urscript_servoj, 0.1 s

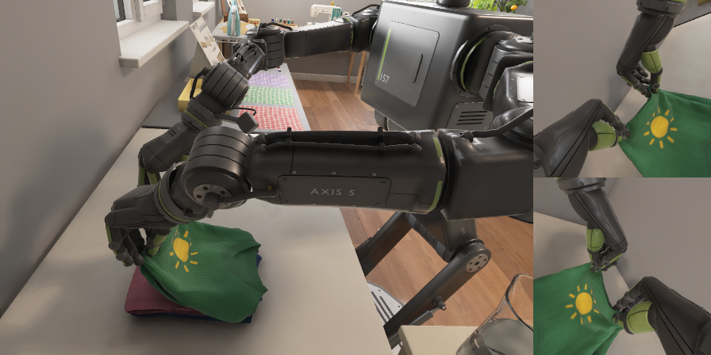R joints 82 -3 -89 63 48 -58 55, 606 139 148, 10 4 -99, 92 37 11, 0, tips 17 37 125, 23 52 126, 3 53 126, -13 47 122, -28 49 109. L joints 85 48 -93 72 108 -42 -29, 625 249 148, 9 -8 -99, -73 67 -12, 0, tips 12 -49 124, 21 -47 124, 9 -60 131, -12 -47 121, -28 -49 109. Torso joints 468. Base. Camera 586 629 495, -26 -81 -52, -96 26 7
servoj([1.4322, -0.0523, -1.5557, 1.0962, 0.8363, -1.0146, 0.9604]) # right
rq_move(254) # right
set_thumb([0.017, 0.037, 0.125]) # right
set_index([0.023, 0.052, 0.126]) # right
set_middle([0.003, 0.053, 0.126]) # right
set_ring([-0.013, 0.047, 0.122]) # right
set_little([-0.028, 0.049, 0.109]) # right
servoj([1.4888, 0.8458, -1.6298, 1.2601, 1.8936, -0.7290, -0.4997]) # left
rq_move(255) # left
set_thumb([0.012, -0.049, 0.124]) # left
set_index([0.021, -0.047, 0.124]) # left
set_middle([0.009, -0.060, 0.131]) # left
set_ring([-0.012, -0.047, 0.121]) # left
set_little([-0.028, -0.049, 0.109]) # left
set_torso([0.468])
set_base([0.000, 0.000, 0.0000])

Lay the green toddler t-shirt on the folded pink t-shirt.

servoj([1.4054, -0.0636, -1.5571, 1.0438, 0.8240, -0.9815, 0.9420]) # right
rq_move(255) # right
set_thumb([0.019, 0.071, 0.109]) # right
set_index([0.019, 0.032, 0.117]) # right
set_middle([0.004, 0.043, 0.121]) # right
set_ring([-0.013, 0.048, 0.121]) # right
servoj([1.4540, 0.8069, -1.6186, 1.1999, 1.9070, -0.7196, -0.5431]) # left
set_thumb([0.019, -0.078, 0.109]) # left
set_index([0.019, -0.033, 0.117]) # left
set_middle([0.005, -0.038, 0.121]) # left
set_base([0.000, 0.000, 0.0002])
